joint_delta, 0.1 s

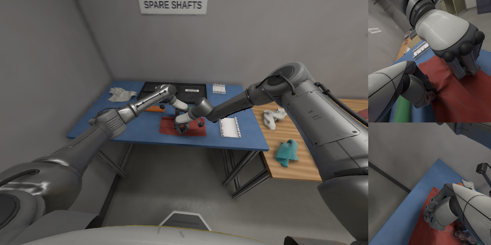R joints 90 26 -127 80 8 17 77, 601 68 17, 0 3 -100, 0 100 3, 0, tips 17 40 133, 25 49 134, 7 51 135, -11 52 132. L joints 57 27 -49 65 90 -67 -56, 715 67 16, 0 -3 -100, 0 100 -3, 0, tips 17 -39 133, 25 -51 135, 6 -49 133, -11 -51 131. Torso joints 833. Base. Head 5 48. Camera 135 7 630, 66 6 -75, 9 -100 0

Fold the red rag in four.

R497499501497501502499500t504536482i493481489m498488494 L501499501495502499497500t505463481i494521488m500509494r500500500 B500500500
